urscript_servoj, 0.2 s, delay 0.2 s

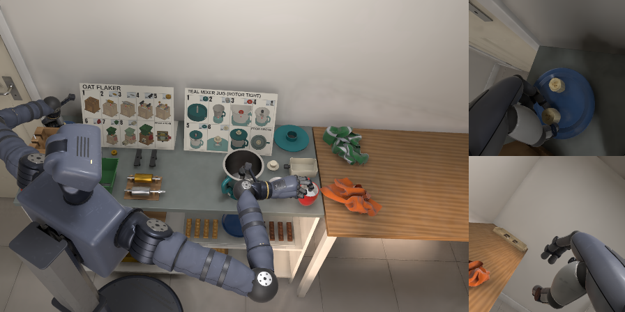R joints 50 79 -53 124 1 -92 89, 527 -507 332, 45 -54 -71, 45 -55 70, 44, tips 15 17 124, 24 76 125, 7 76 125, -10 41 66, -22 39 59. L joints 60 80 -86 74 -113 60 -94, 436 645 41, -4 -25 -97, -15 -95 26, 12, tips 15 -28 124, 15 -66 125, 6 -44 65, -10 -41 58, -22 -41 52. Torso joints 793. Base. Camera -274 -640 1460, 56 28 -78, 50 -86 5
servoj([0.8756, 1.3863, -0.9337, 2.1571, 0.0234, -1.6129, 1.5585]) # right
rq_move(137) # right
set_thumb([0.015, 0.017, 0.124]) # right
set_index([0.024, 0.076, 0.125]) # right
set_middle([0.007, 0.076, 0.125]) # right
set_ring([-0.010, 0.041, 0.066]) # right
set_little([-0.022, 0.039, 0.059]) # right
servoj([1.0387, 1.3880, -1.4998, 1.2890, -1.9665, 1.0448, -1.6361]) # left
rq_move(224) # left
set_thumb([0.015, -0.028, 0.124]) # left
set_index([0.015, -0.066, 0.125]) # left
set_middle([0.006, -0.044, 0.065]) # left
set_ring([-0.010, -0.041, 0.058]) # left
set_little([-0.022, -0.041, 0.052]) # left
set_torso([0.793])
set_base([0.000, 0.000, 0.0000])

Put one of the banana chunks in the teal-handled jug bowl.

servoj([0.8753, 1.3866, -0.9337, 2.1565, 0.0236, -1.6119, 1.5590]) # right
set_middle([0.007, 0.077, 0.125]) # right
set_ring([-0.010, 0.040, 0.065]) # right
set_little([-0.021, 0.039, 0.059]) # right
servoj([1.1149, 1.5090, -1.4201, 1.4925, -1.9664, 1.1348, -1.7024]) # left
rq_move(255) # left
set_thumb([0.016, -0.035, 0.122]) # left
set_index([0.016, -0.058, 0.124]) # left
set_middle([0.006, -0.044, 0.064]) # left
set_ring([-0.011, -0.042, 0.057]) # left
set_little([-0.021, -0.041, 0.052]) # left
set_base([0.000, 0.000, -0.0001])
